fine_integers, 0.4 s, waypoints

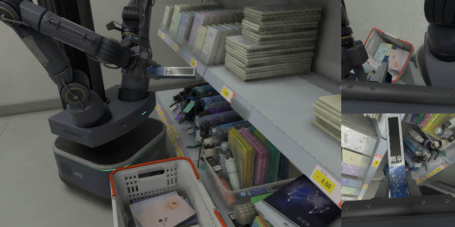R 342 -42 492, 23 81 -53, 21 -58 -79, 34. L 220 -73 499, 21 -57 -79, -85 29 -43, 42. Camera 939 -883 829, -49 75 -45, 85 52 -5
34241,-4242,49239,-21554,-951,-3733,3373,22048,-7312,49902,15212,-24088,9478,4236

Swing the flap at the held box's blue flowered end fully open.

34249,-4245,49268,-21533,-953,-3758,2963,23105,-8135,50776,15197,-24090,9502,4238
